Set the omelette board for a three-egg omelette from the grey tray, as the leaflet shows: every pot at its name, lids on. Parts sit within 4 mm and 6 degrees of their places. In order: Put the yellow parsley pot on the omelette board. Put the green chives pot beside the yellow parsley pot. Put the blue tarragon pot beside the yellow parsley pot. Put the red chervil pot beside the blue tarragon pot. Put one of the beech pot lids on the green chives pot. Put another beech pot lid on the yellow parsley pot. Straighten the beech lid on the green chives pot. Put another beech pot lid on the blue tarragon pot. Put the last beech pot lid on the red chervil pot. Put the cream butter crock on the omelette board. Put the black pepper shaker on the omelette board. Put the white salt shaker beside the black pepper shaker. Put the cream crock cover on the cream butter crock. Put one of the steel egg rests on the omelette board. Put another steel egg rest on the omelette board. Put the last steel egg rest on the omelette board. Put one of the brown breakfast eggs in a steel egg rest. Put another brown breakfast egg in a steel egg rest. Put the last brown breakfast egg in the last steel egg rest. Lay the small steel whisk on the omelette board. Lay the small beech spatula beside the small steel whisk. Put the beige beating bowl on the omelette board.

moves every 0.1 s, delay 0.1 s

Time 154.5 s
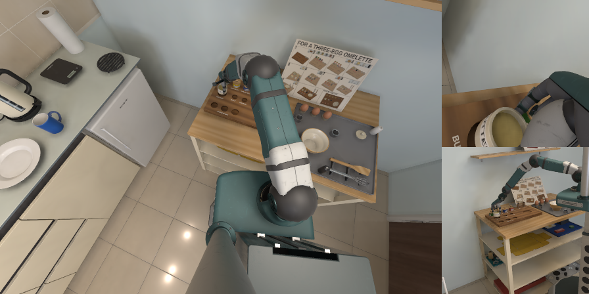C567 R505699432500600499477501597035t516511624i515578625m507545563e530588341

hold
hold
R501500500
R501502500
R502504500
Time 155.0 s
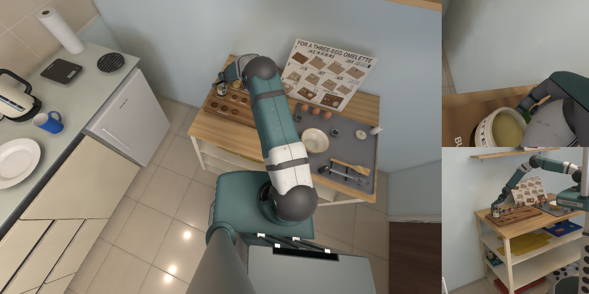C567 R504699432500600500477500597035t516511624i515578625m507545563e530588341

R502505500500500500500
R501505500
R500505500
R500505500
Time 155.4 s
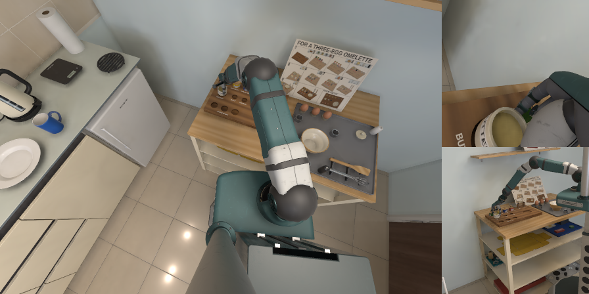C567 R505701432500600500477500597035t516511624i515578625m507545563e530590341

R500505499
R500506499t500514499
R500506500
R500505500
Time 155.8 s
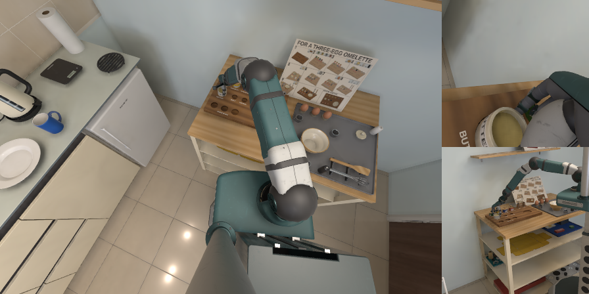C567 R505704432500600500477500597036t516511624i515578625m507545563e530592342

R501504500
R501503500
hold
hold
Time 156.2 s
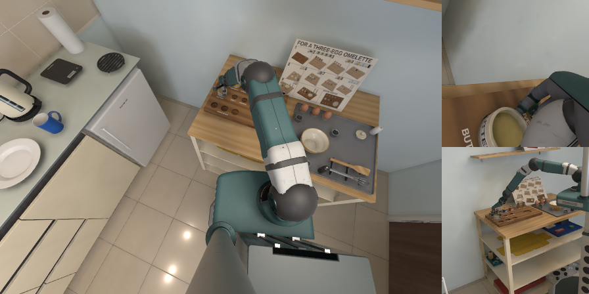C567 R505706432500600500477500597035t516511625i515578625m507545563e530594342

Rt500508499i501493499
R500500500t500501500i500499500
R500499500t500498500i500502500
Rt500496500i500503500
R500498500t500492500i500510500m500499502
R500497500i500510500m500499506
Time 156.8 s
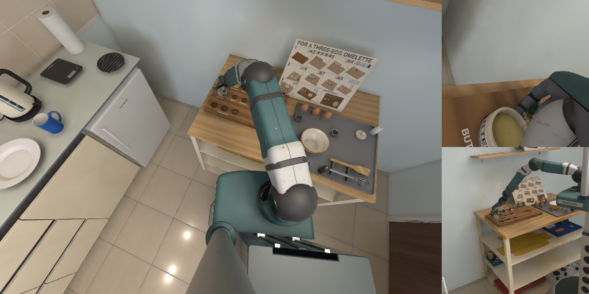C567 R505706432500600500477500597039t516509624i515581625m507545563e530593342

R500494500t500497500i500506500m500498507
R501489499t500501500m500499507
R508480495500501500500m500500506
R517475490500502500500
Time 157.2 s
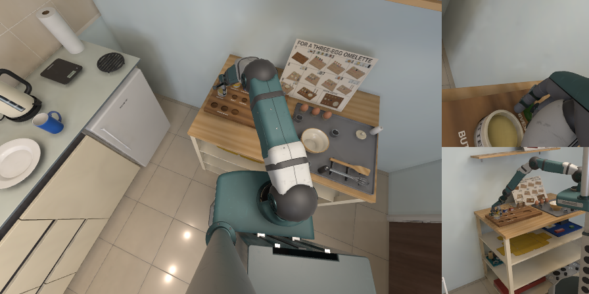C567 R505702432500600500477500597047t516504624i515589625m507543571e530591341

R530481483500504500500
R540490477500506500500
R546496474499507500500
R547497474499508500500
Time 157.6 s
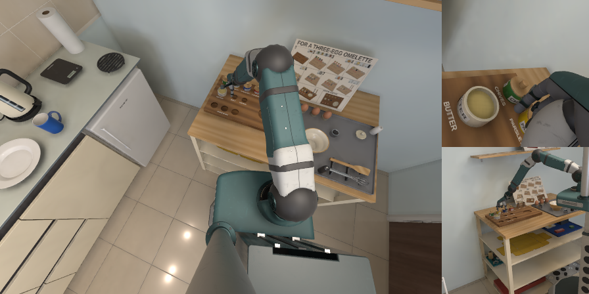C567 R519695424500600501484499599047t516505624i515589625m507544574e536579338

R548497474499508500500
R548496473499508500500
R547496473500508500500
R547497473500508500500
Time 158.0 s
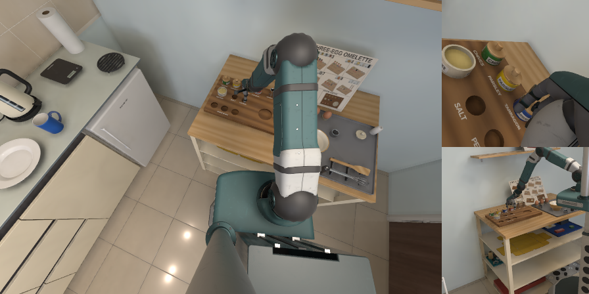C567 R539694413500600500496500600047t516505624i515589625m507544574e545570335

R547497472499509500500
R547497470499509500500
R545497469499509499500
R545497468500509499500
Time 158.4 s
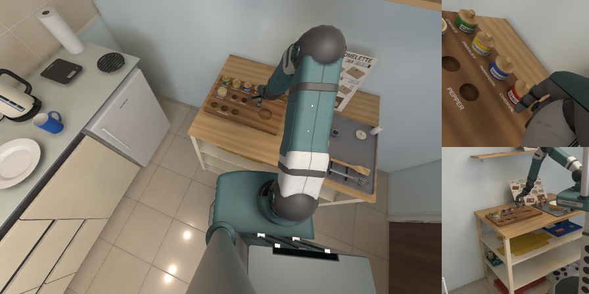C567 R558693400500600500510500600047t516505624i515589625m507544574e554563331

R543497466500510500500
R542497465499510500500
R541497464499510500500
R541497462500511500500
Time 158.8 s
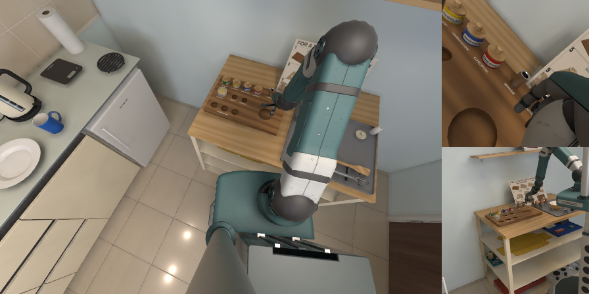C567 R575691386500600500524500597047t516505624i515589625m507544574e563558325

R540497461500511500500
R538497460499511500500
R537497459499511500500
R536497458500512499500
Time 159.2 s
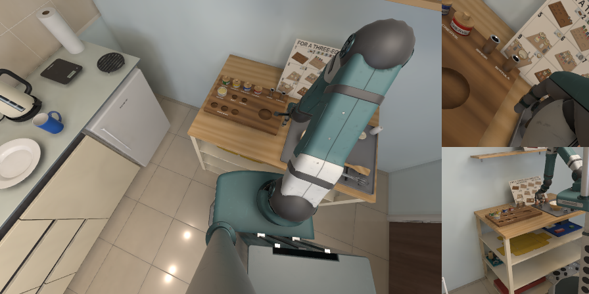C567 R589690372500600500538500593047t516505624i515589625m507544574e572554319

R536497457500512499500
R535497456499513500500
R534498455499513500500
R533497454499514500500
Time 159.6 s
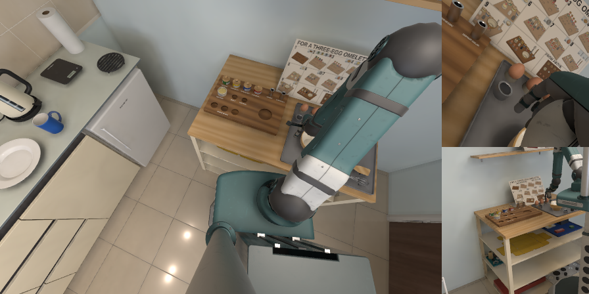C567 R605688352500600500556500583047t516505624i515589625m507544574e580550311

R532497454500514500500
R533497454500515499500
R533498454499515499500
R533498453499515500500
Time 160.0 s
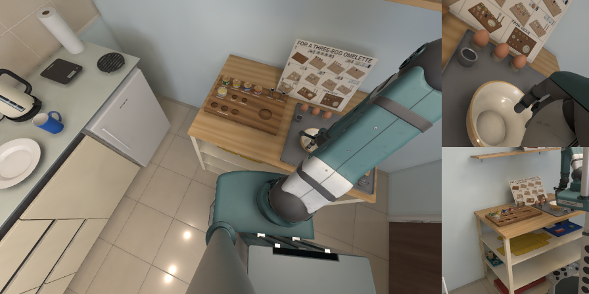C567 R618687333500600501572500569047t516505624i515589625m507544574e588548301

R533498454499516500500
R532500454500515500500
R529504458499514499500
R524509466499511499500
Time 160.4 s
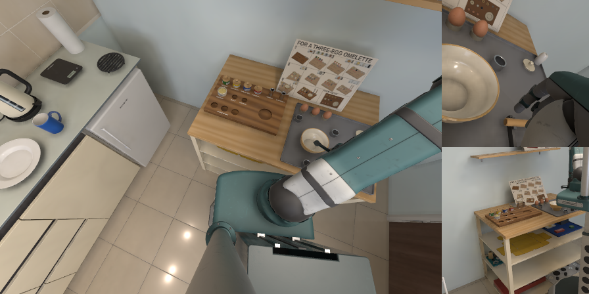C567 R631687315500600500586500551047t516505624i515589625m507544574e595547291

R516512477499507500500
R509512487499504500500
R504508494
hold
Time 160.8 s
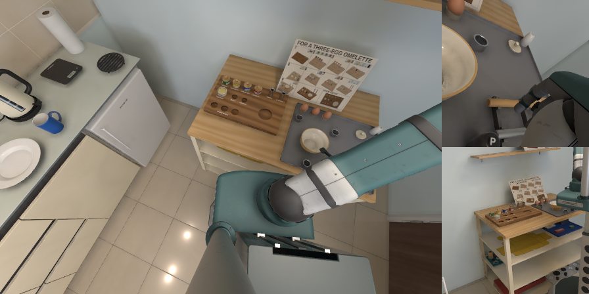C567 R636691307499600500590501543047t516505624i515589625m507544574e602551287

hold
hold
R500505500t500505500i500494500
R500511500t500510500
R500518500t500504500i500494500
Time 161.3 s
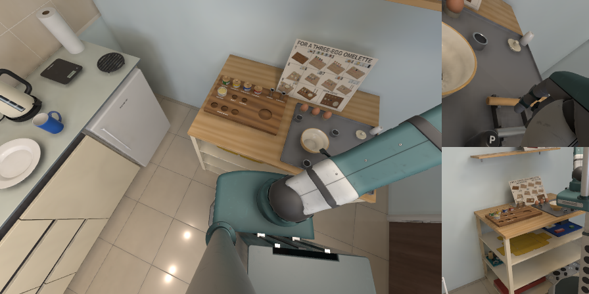C567 R636693307500600500590500543045t516506624i515588625m507544574e604552287

R501522500t500503500i500494500
R501522501t500503500
R500519500
R500514500t499500500
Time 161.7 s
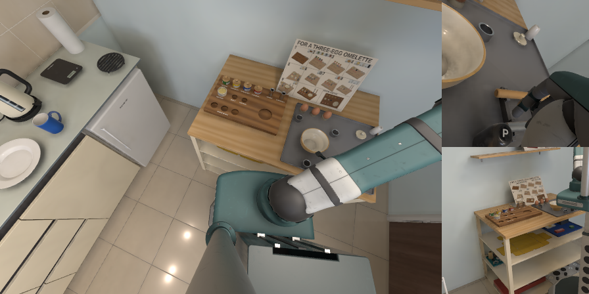C567 R636701307500600500590501543035t516512625i515580625m507544574e610560290

R499509500t500504500i500494500m500500499
R500504500t500501500i500498500m499500500
Ri500501500
R500500500m500500501
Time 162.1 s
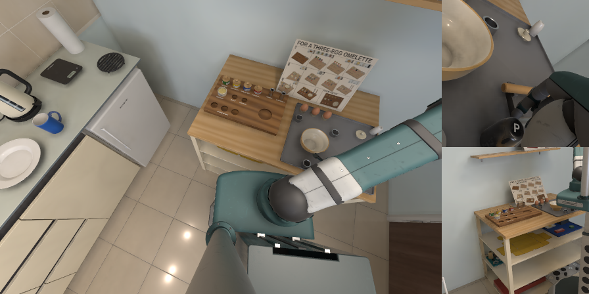C567 R636706307500600500590500543030t515515625i515576625m506544573e613565291

hold
Rt500505500i500495500
Ri500495500
Rt500505500i500495500
Rt500505500i500495500
